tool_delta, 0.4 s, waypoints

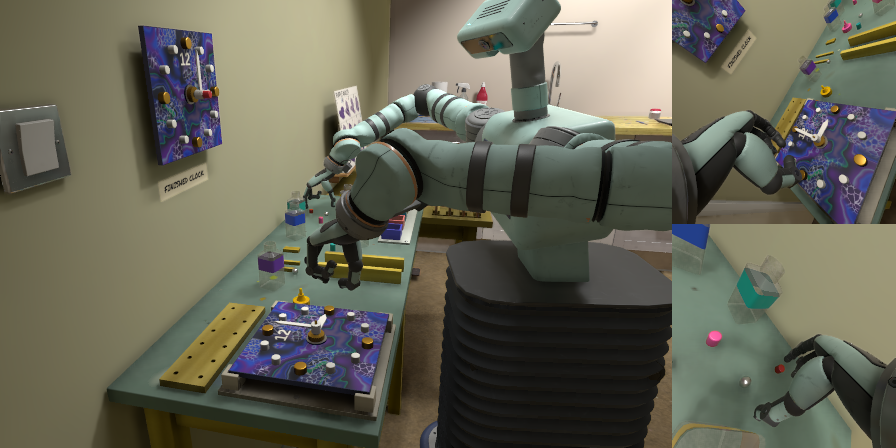R -55 411 1329, 7 100 0, -100 7 6, 47, tips 13 -2 104, 12 80 104, 5 36 62. L -7 287 550, 0 100 0, 81 0 -58, 8, tips 15 -25 90, 15 -54 91, 6 -37 62. Base. Camera 430, 0 34 94, 100 1 0

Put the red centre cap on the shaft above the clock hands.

R498509498497501507478t500516487i501482487m500500499 L500500500500500500501t500500500i500500500m500500499
